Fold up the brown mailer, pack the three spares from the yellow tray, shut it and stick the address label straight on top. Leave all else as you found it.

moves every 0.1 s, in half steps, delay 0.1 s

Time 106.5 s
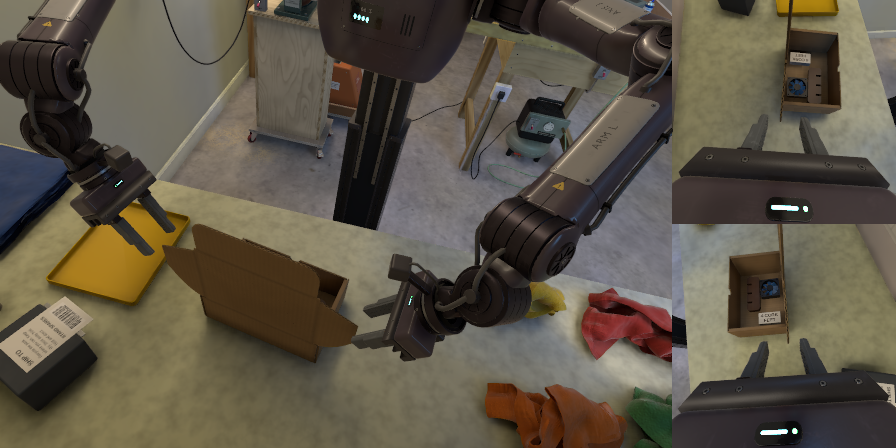C547 R442633357553582479463500407044e414554445 L525633324447582521536500593045e607540366

R521528486 L482530504
R519524494 L484524505
R510512501 L491512507
R506500505500500500500
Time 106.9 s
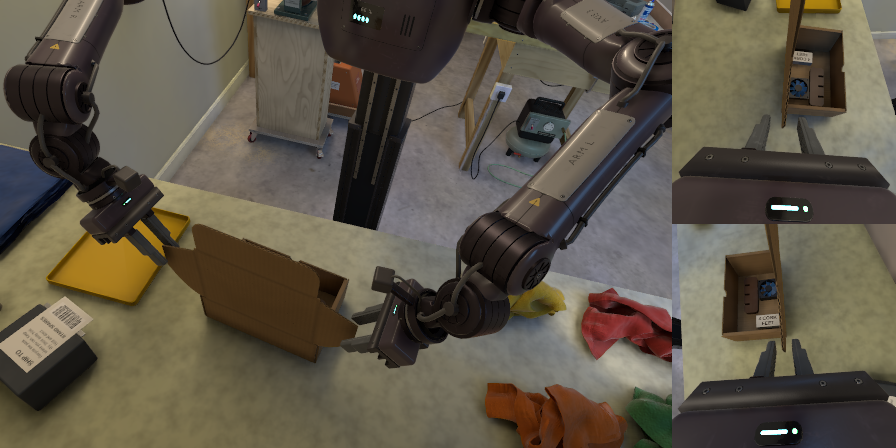C547 R445639353554582481464502407015e417557439 L521639324448582523536497593032e602544365

hold
R502498502500500500485 L502498502500498500485
hold
R502500502
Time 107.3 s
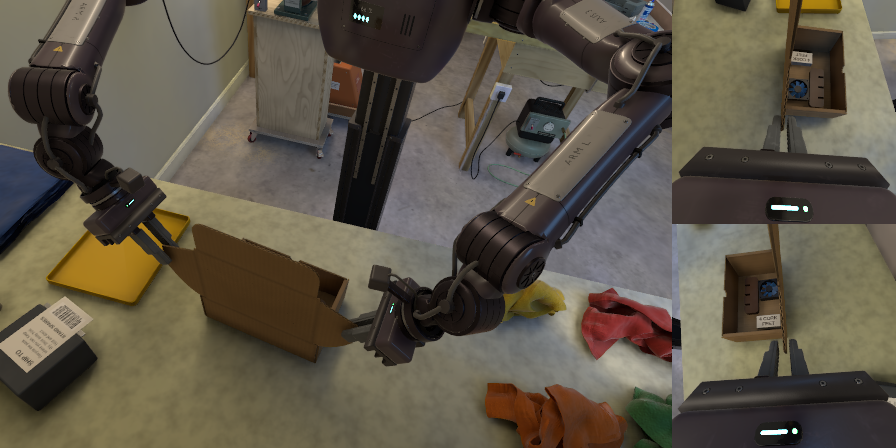C547 R446639354554582481464502407014e417557439 L521640325447582522536498593003e602544365

hold
hold
hold
hold
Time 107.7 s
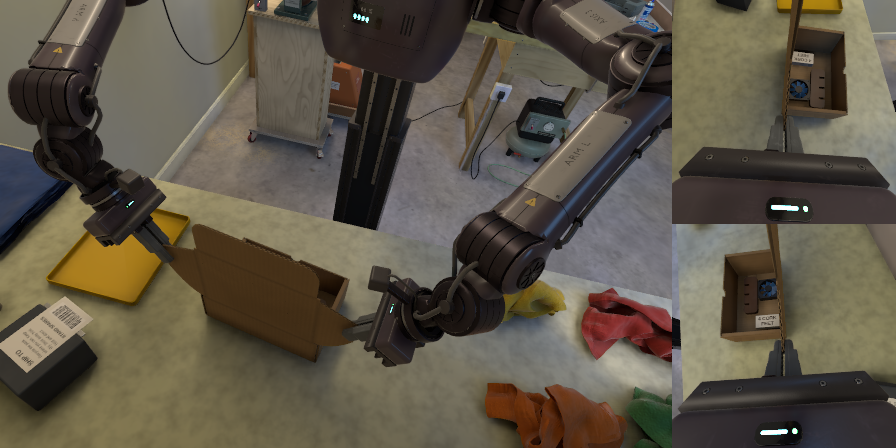C547 R446640354554582481464502407002e418557439 L521640325447582522536497593002e602544365

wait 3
R502496504
hold
R502496504
hold
hold
R503498510500516500500e486502519 L505500508500486500500
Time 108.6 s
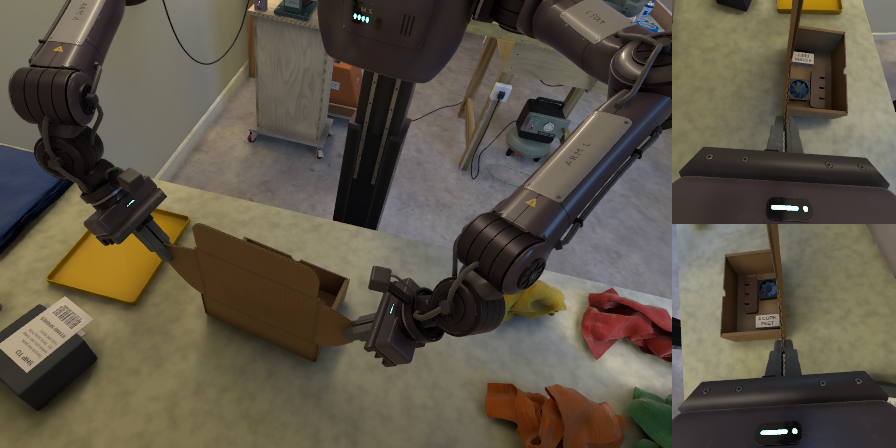C547 R446639354554582481464502407002e417557439 L521640325447582522536497593002e602544365

R508498519500534500500 L506500519498468500500
R514498527500548502500 L508500529498452500500
R518498528498558502500 L505500533498440500500e566514522
R524500526496564502500 L501500536498434502500e556512523
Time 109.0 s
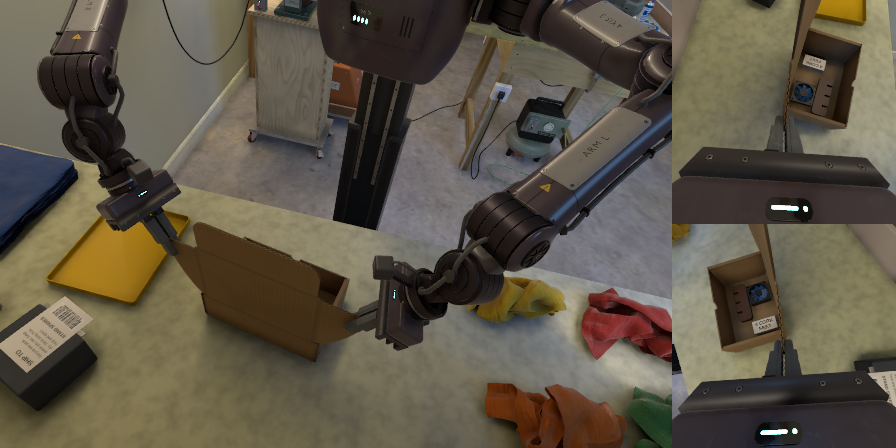C547 R448639358546582467440501420002e412559451 L522639328444582506509499600002e612546368

R526500524496568502500 L497502538496432504500e542516520
R530500523494568501500 L493504538494432503500e523520512
R534504523490568501500 L489504537493432505500e506522503
R536506519488566499500 L487506537491432507500
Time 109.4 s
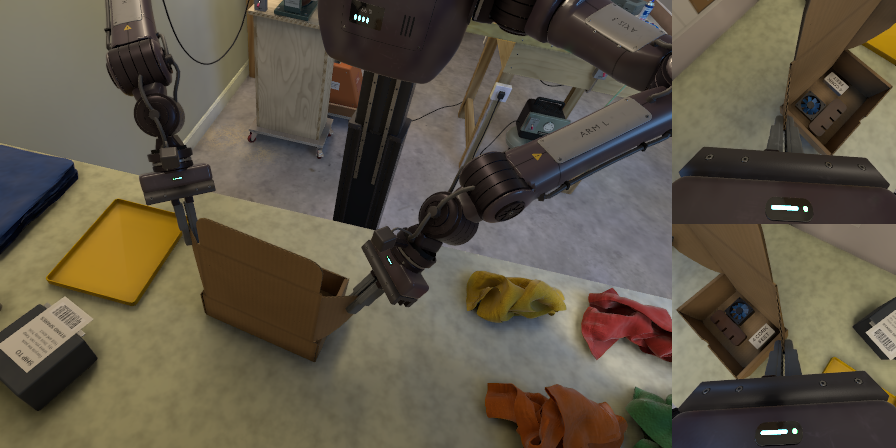C547 R453640363521581445408497461002e409561466 L521640336447581473458503591002e623549372

R537508515484566499500 L483508537489434509500
R537508511482562498500e514536473 L481510534487438513500
R535508511480558498500e517540465 L481512532487442515500
R533512509476550498500e521540462 L481514528484448517500
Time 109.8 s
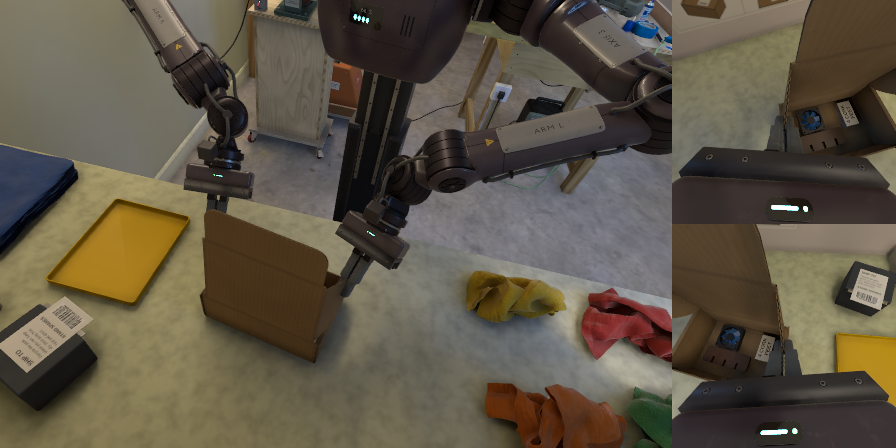C547 R461641366490573433401496511002e410568466 L518641344462573443419504559002e617556370

R531514509474544498500e523524444 L484516527482456517500
R527514510476534498500e525496418 L488516525482466517500
R521514508478524498500e532470392 L492516521483474515500
R515514509480512502500e542450383 L497516516481488510500
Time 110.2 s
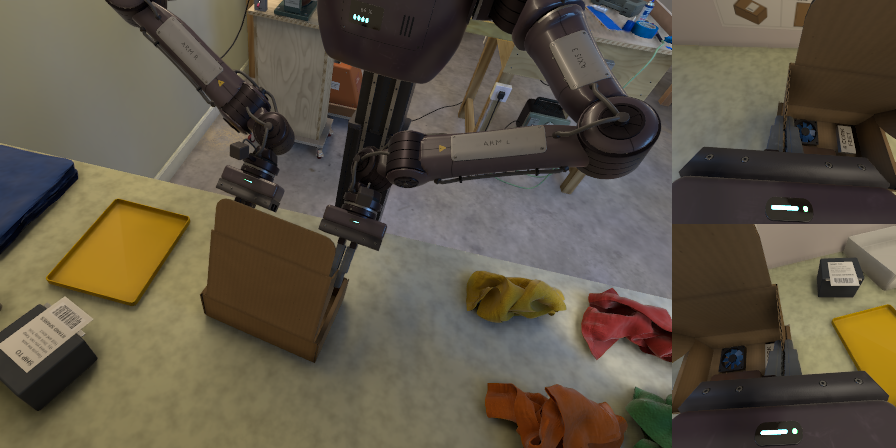C547 R467645368468561427409502542002e415572453 L515645349475561425405498530002e605568368

R507514509481500508500e558446387 L501516512481500508500
R507512507489492507500e541488439 L504512504486506503500
R504508504493488505500e512548505 L506508505490510499500
R495500508497488508500e490572543 L506506503494510497500
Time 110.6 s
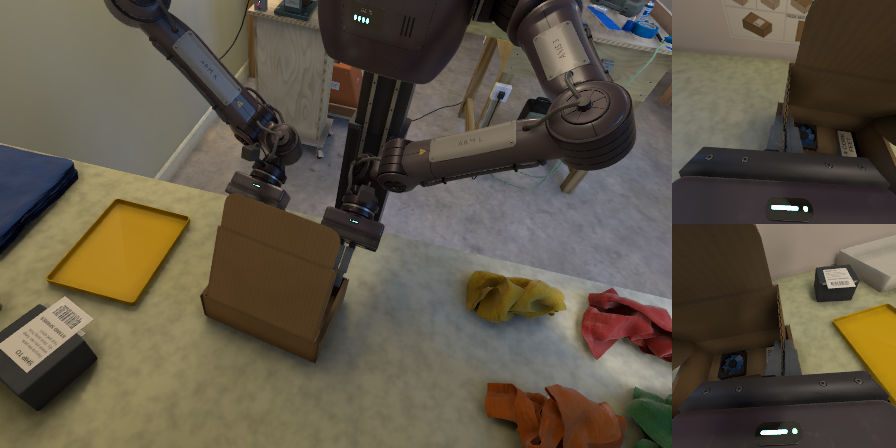C547 R468648369465550421410504543002e426563429 L515647351473550418404497529002e592562365

Re482544543
R496496504
hold
R504498500498500502500 L504502498498500500500
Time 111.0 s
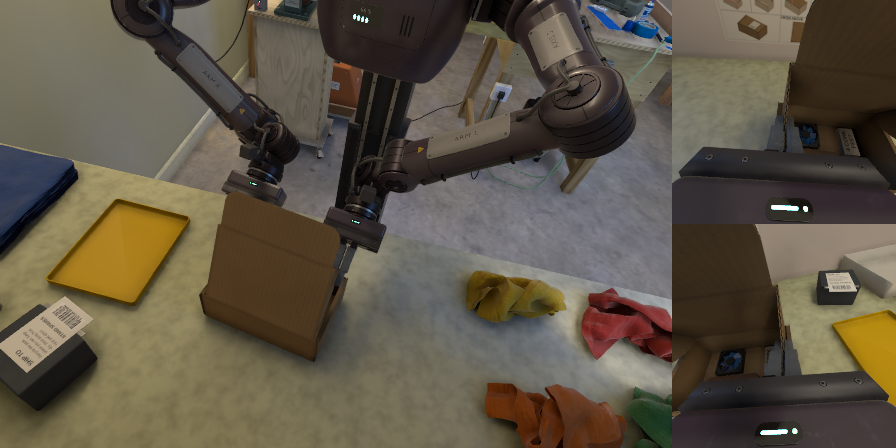C547 R467648370467549419408502539002e424571435 L515647351470549418406498533002e587557364

hold
hold
hold
R502498504500500500520
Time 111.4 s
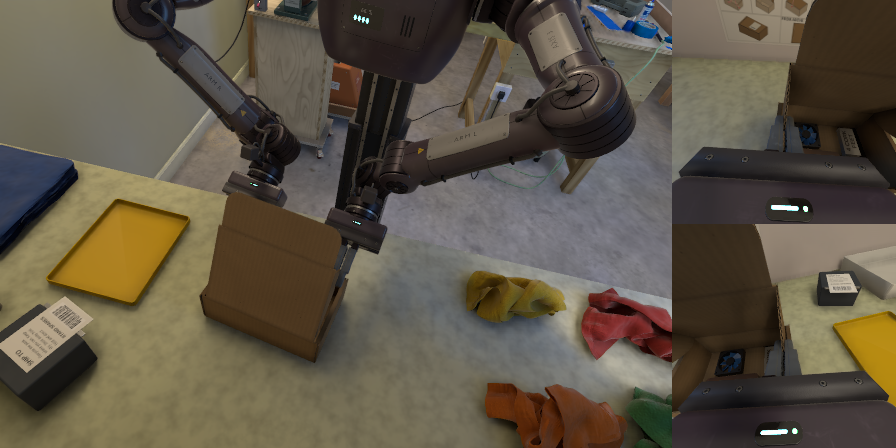C547 R467648370467548419408502539002e425571433 L516648351470548418406498533002e586557364

hold
hold
hold
hold
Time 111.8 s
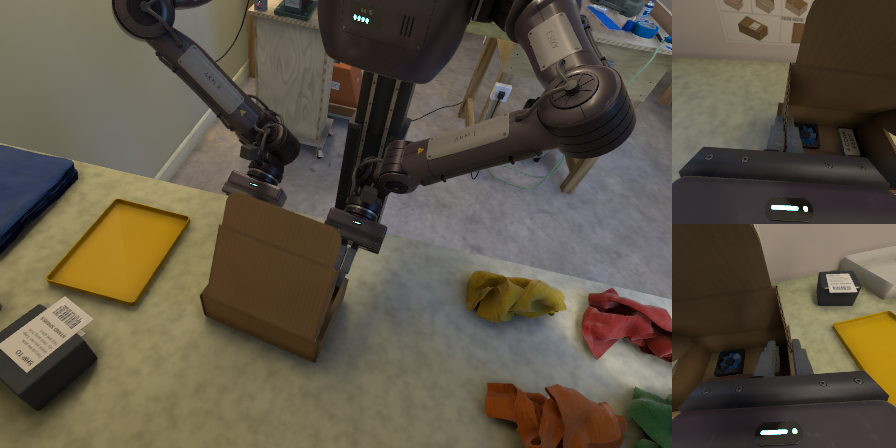C547 R467648370467549419408502539022e425571434 L516648351470548418406498533002e587557364

L500500500
R505500514506498499500e481510532
R508502541518496496500e453516580
R499498554526488498540e435506619
R482484543524478504540e433484641
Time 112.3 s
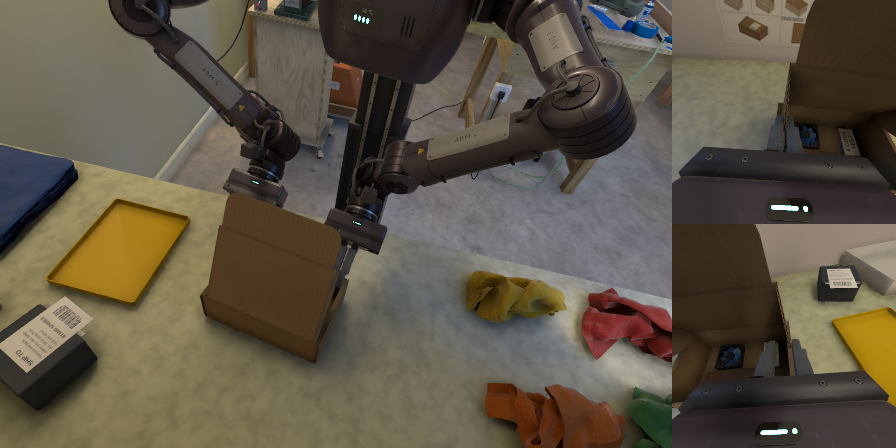C547 R468648373469555422407501538022e421573441 L516648351470548418406498533002e587557364

R469474531522472506540e444462640
R466470527521470508540
R471470515521470508540
R478468502519470510528
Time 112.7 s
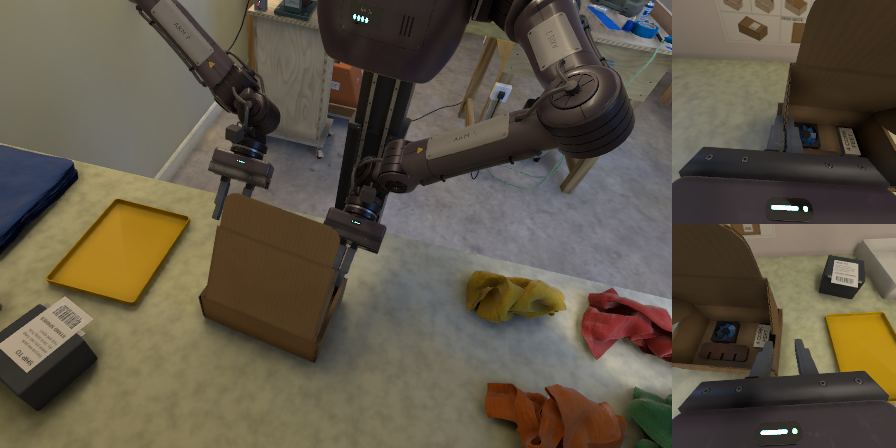C547 R462643381481566428402492519037e409566469 L515648351471548418406499533002e587557364

R480466496519470510500
R483462488523468510500
R484448473529460513500e495464461
R486434457533452515500e504460432
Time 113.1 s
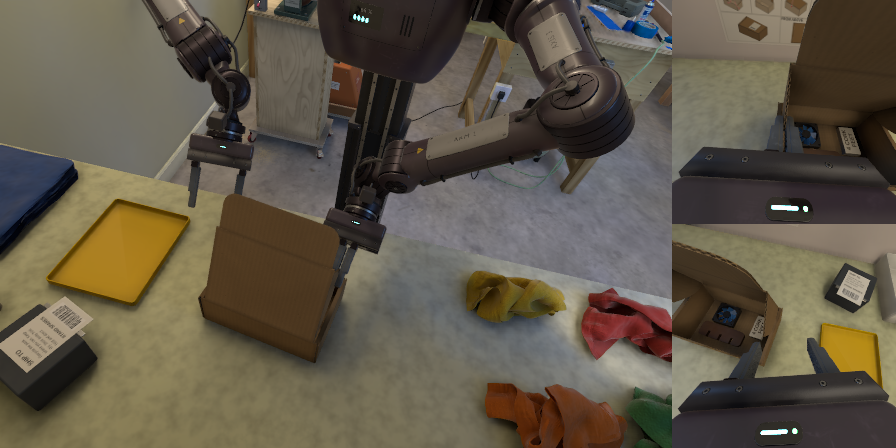C547 R457635380492576435401484494065e407558476 L516648351471548418406499533002e587557364

R487426447535448517500e510456415
R493424445537446517500
R507432444537446517500
R527446446535446517500e549446374
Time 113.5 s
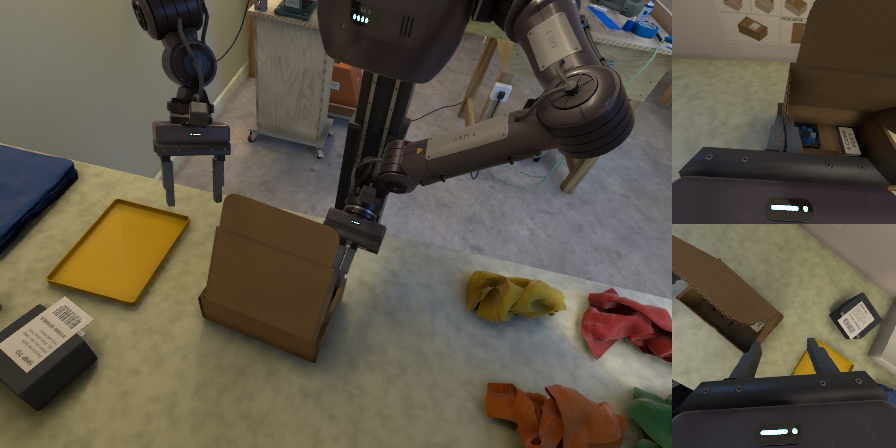C547 R453620369504590456414481453065e409549460 L515648351471548417406499533002e587557364

R553464450535446517500e574424366
R572478452535448517500e600416366
R582488453533450517500e628422373
R584496453529454515500e642442388
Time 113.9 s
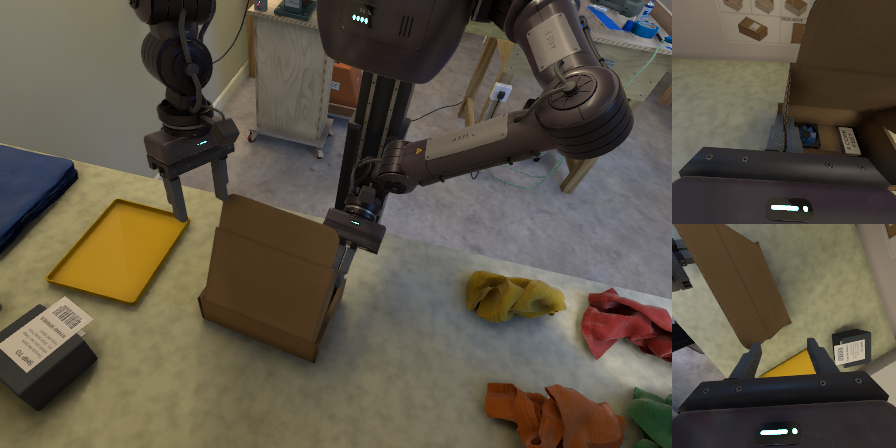C547 R463612357506599484443490419065e423534432 L515648351471548417406499533002e587557364

R578508463517470510500e621470420
R564516476508486505500e588484454
R535514491e548496476
hold
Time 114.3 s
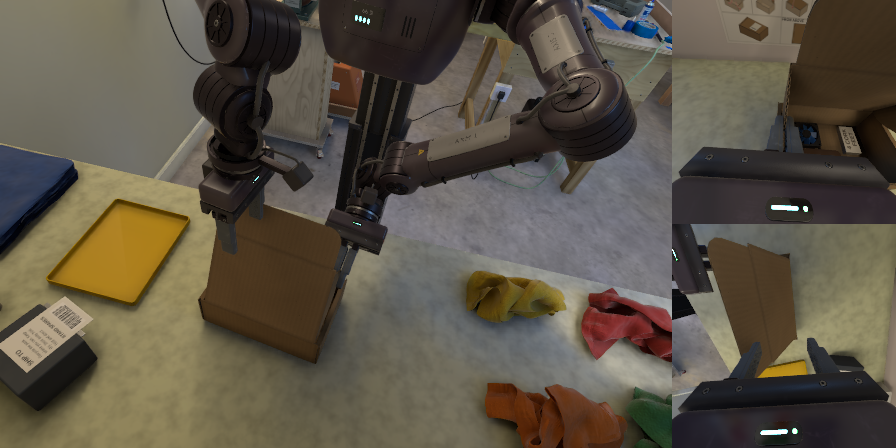C547 R479614348500600500464500407065e448525414 L516648350470548417406499533002e586557364

hold
hold
hold
hold
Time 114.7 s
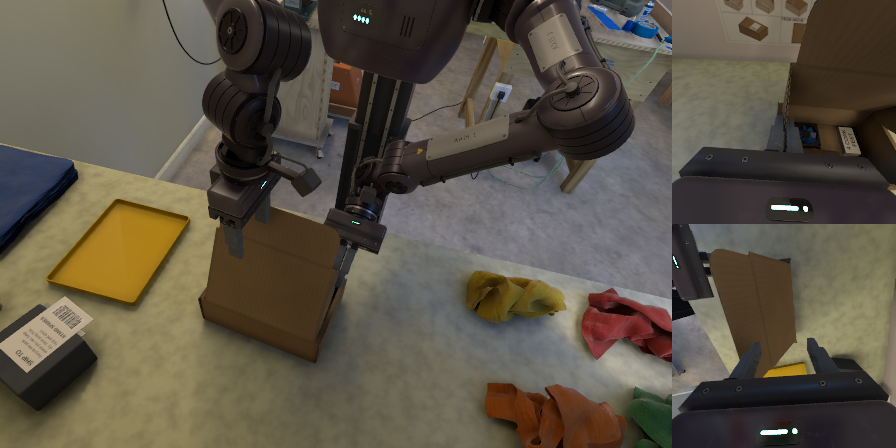C547 R480614348500600500464500407065e449524413 L516648351471548417406499533002e587557364

R505502512500498500500
R508508523500496500500
R510514529
R509518533
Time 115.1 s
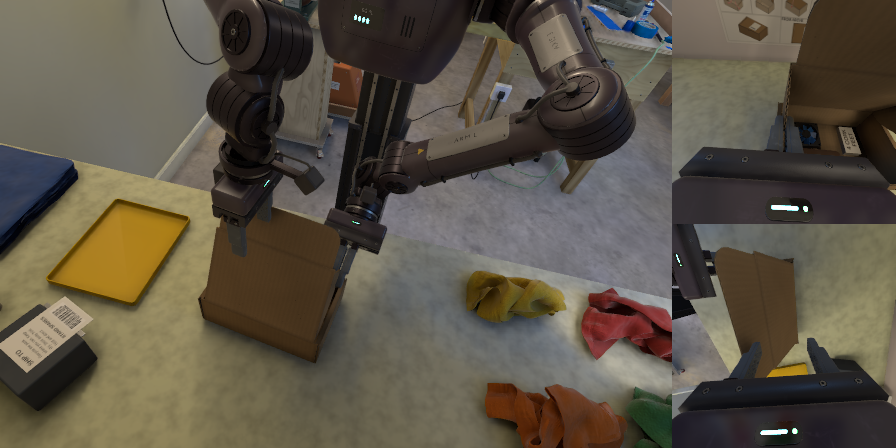C547 R481615350500600500466500406065e448525414 L516648351471548417406499533002e587557364

R509522531
R508530527
R506538521
R504546518
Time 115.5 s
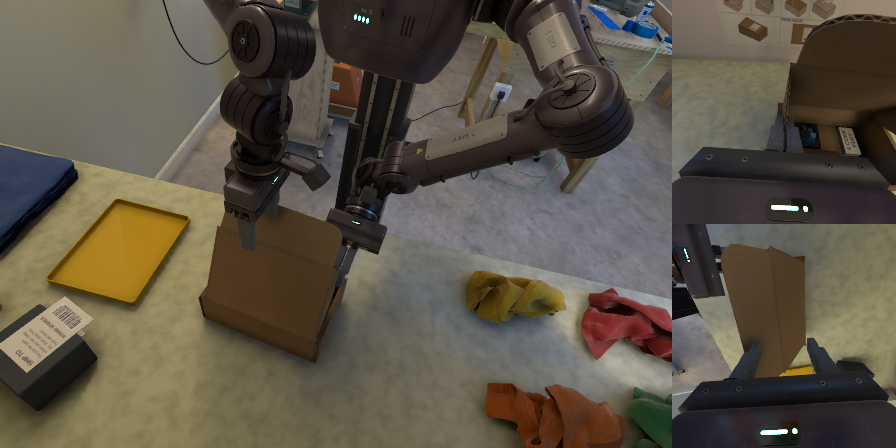C547 R483619356500600500466500406065e445527415 L516648351470548417406499533002e586557364

R505548516
R505548516498500500497
R501542508
R498538498498500502493e509518491
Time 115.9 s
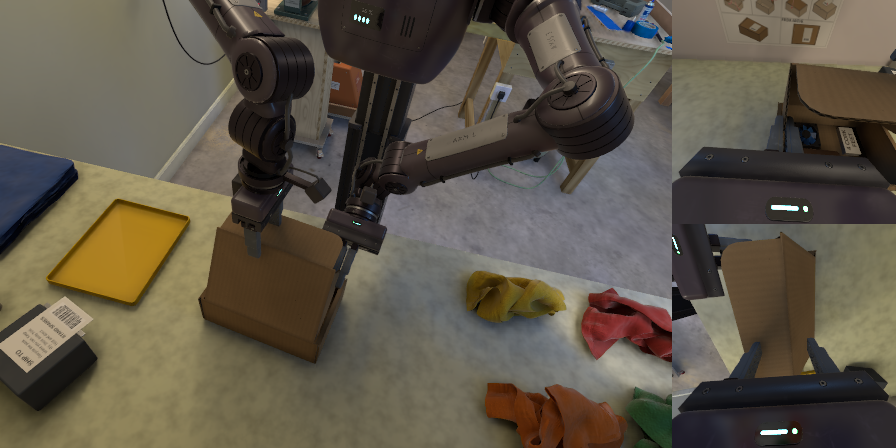C547 R485629359501600500466501406065e443531414 L516648351470548417406499533002e586557364

R495534492e517514487
R495528490500498500484
R497524492506498499500
R497520494506500499490
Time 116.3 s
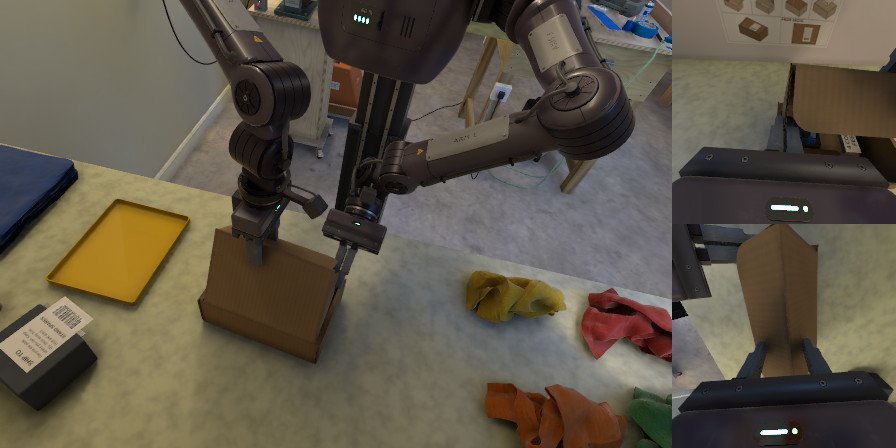C547 R484635357500600501467501406048e445534413 L516648350471548417406500533002e587558364

R497520494496502502500
R496520496484502505494
R496516498484500505500
R498514500490500503500
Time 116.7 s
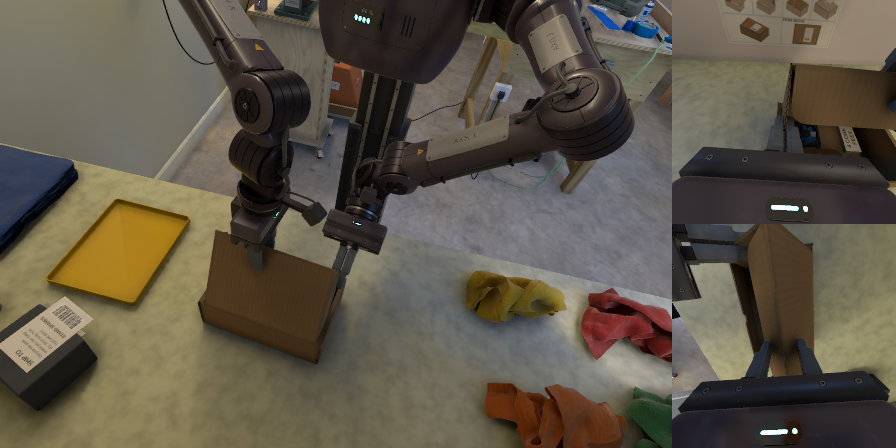C547 R484637355498600496466496406035e445535412 L516648351471548417405499532002e586558364

hold
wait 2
L498498504502502502520
hold
hold
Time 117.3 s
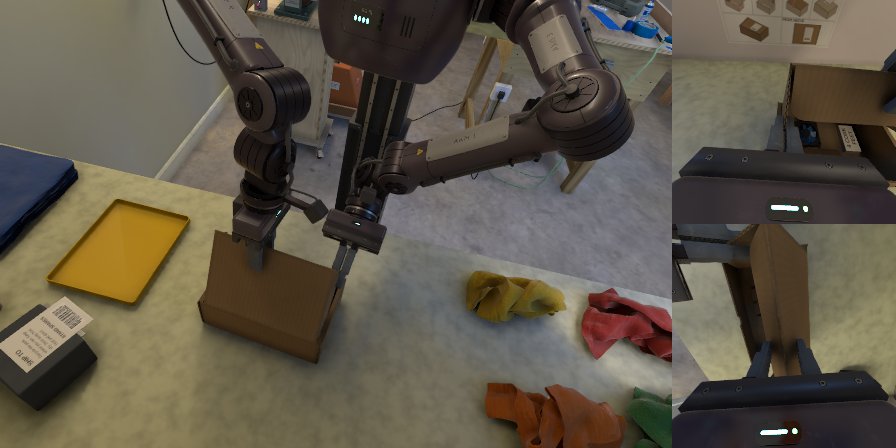C547 R483637355497600492466491406035e444535413 L516648351471548417405500533002e587558364

hold
hold
hold
hold
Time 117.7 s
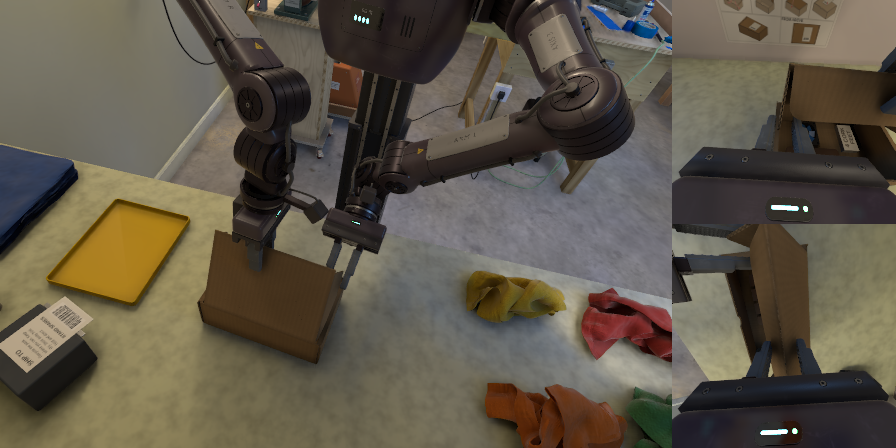C547 R483638355497600492466491406035e444535413 L516648351470548418406499533022e587557364

L502500500
L511502513513508493500
L529508537534520481500
L543506538544536474500
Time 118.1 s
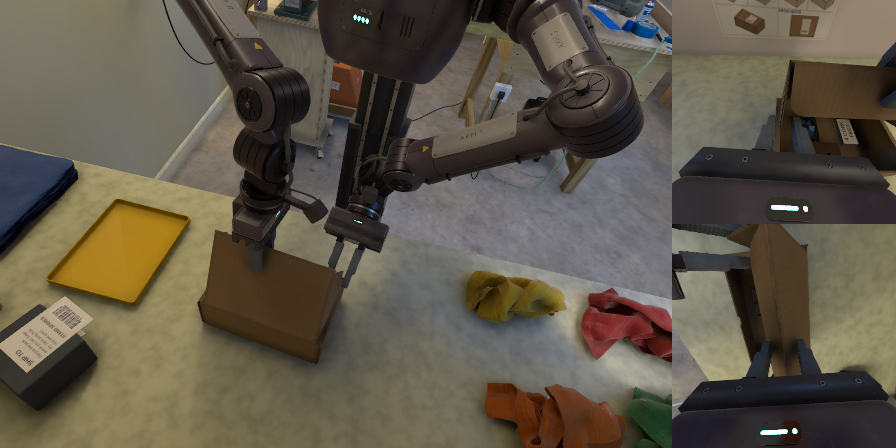C547 R483638355497600492466491406035e444535413 L517648353469556423407500537022e589556364

L547498516545550472500e630460529
R500506500498498500500 L536496497539562471540e627480541
R500508496496494502500 L525502490530568475540e583488533
R500510498496494502500 L507510485520572480540e539498517
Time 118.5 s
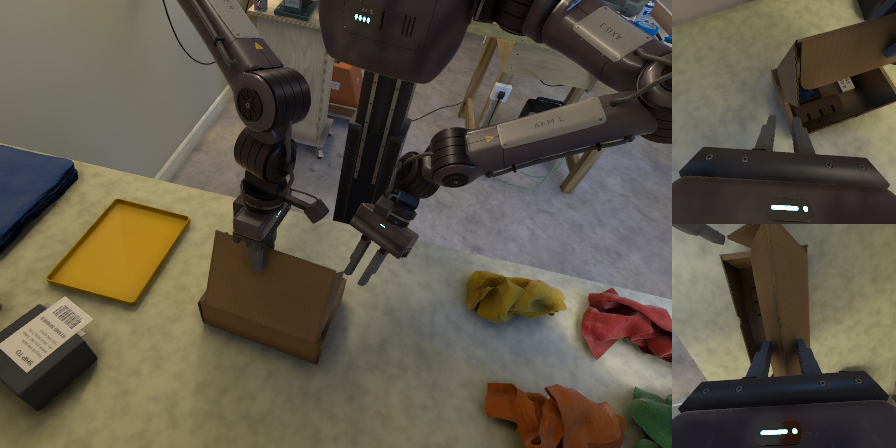C547 R484638355497600491468490406035e444535413 L526649355461582459430502571022e616551369

R498510502496496502500 L488518481511576485540e498498498
R497510506496498502500 L477526482507578491540e467494485
R497512508496500502500 L472526481503578492532e444494475
R497512510496500502500 L472528481501578492500e426496469
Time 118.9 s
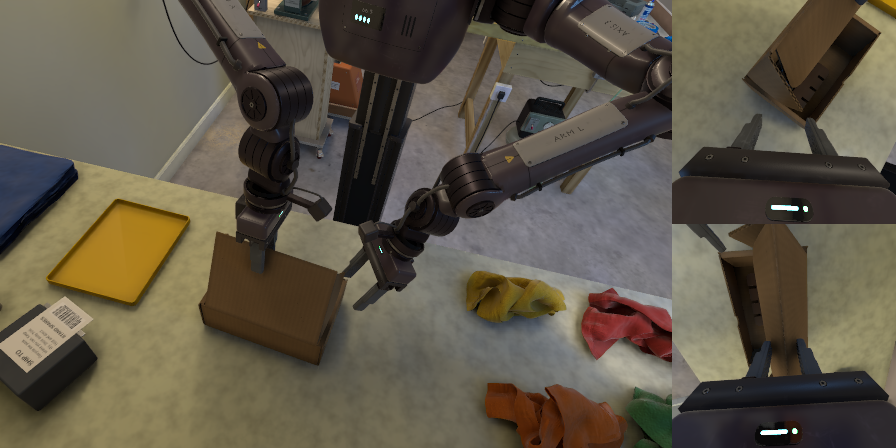C547 R484638354496599487470486406035e443535413 L524653351455589490480501598069e618549370

R499512510496500502500e498508500 L472528479501580492500e416506473
R499510508496500502500e498504500 L477530484500560496500e431522480
R499510508496500502500 L488542497502528498500
R497510506496500502500 L500538504
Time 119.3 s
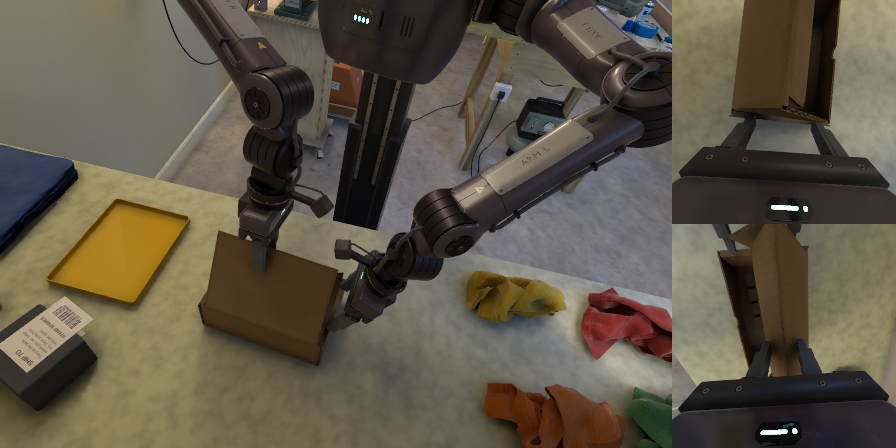C547 R484639355495598483470482406036e442535414 L518661347460591513529500596080e603551365

L501518506
hold
R502504500
hold
R504508502494498501500
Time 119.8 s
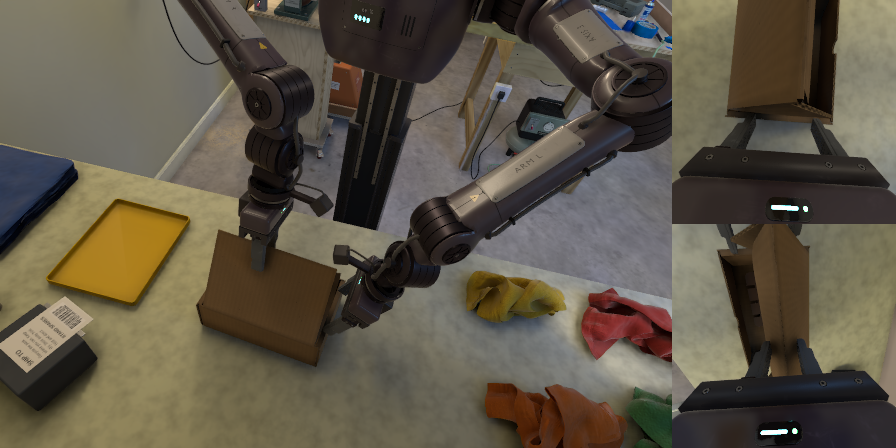C547 R484640356494598481470480407036e442536414 L518662347459590513531500595080e601553365

R505518508482498504500 L503520506
R507526513473500508500
R509532517469500509500 L503522506
R509534517465498509500
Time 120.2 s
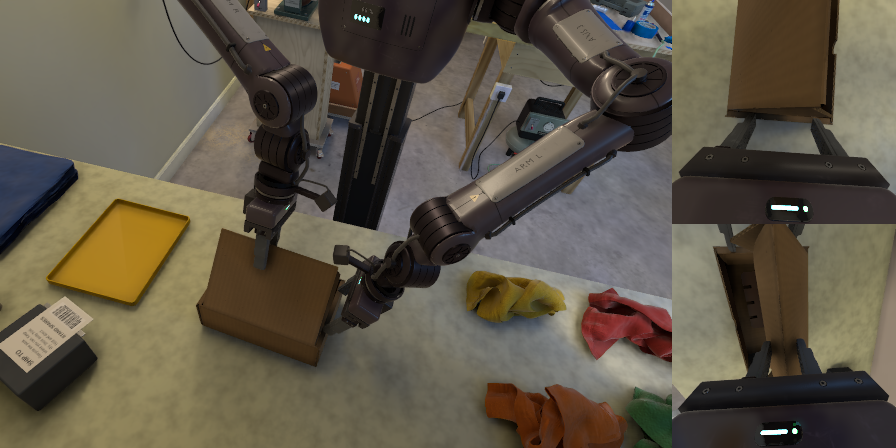C547 R485642358490595469471468410035e440537415 L518662347459590513530500595080e601553365

R507534515465498509500e509524491
R507534513467500509500e513536487
R507532511467500509500e509552493
R505530508471498508500e502554498
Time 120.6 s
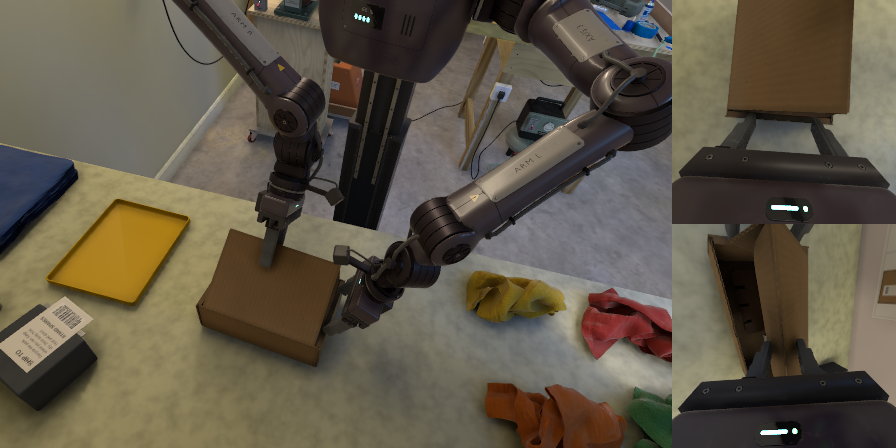C547 R486649362483582446475443421035e441542414 L518662347458590513530500595080e601553365

R505526507475498506500e510540495
R504518504482500504500e515524491
hold
hold
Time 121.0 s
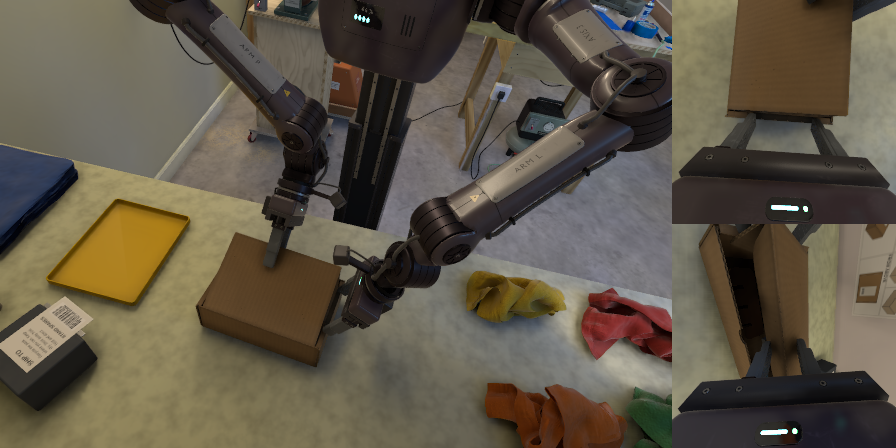C547 R487654364478570432479428433035e443552413 L518662346458590513530500595080e601553365

hold
R502508498494498501500
R502516498492498501504
R502512500508498499500e492506505
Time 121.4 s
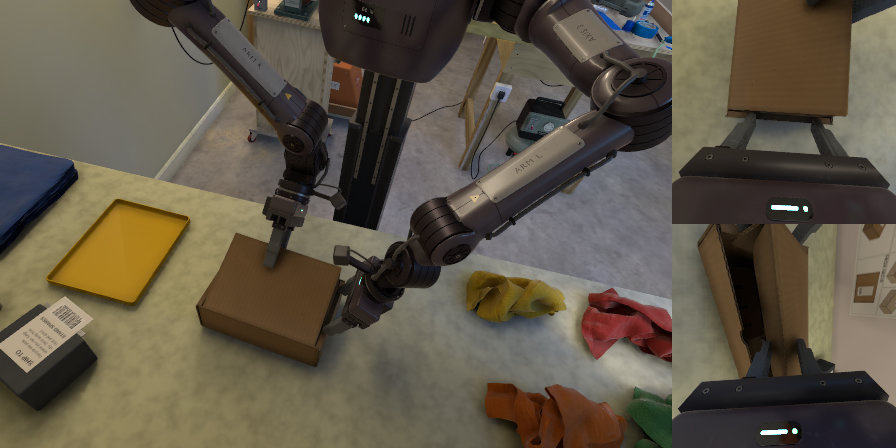C547 R487655364478568430480427435036e444552412 L518662346458590513530500595080e601553365

R502504502527498492510e468500521
R502502504535498489500
R503502506535498489517
R503498506535500489500
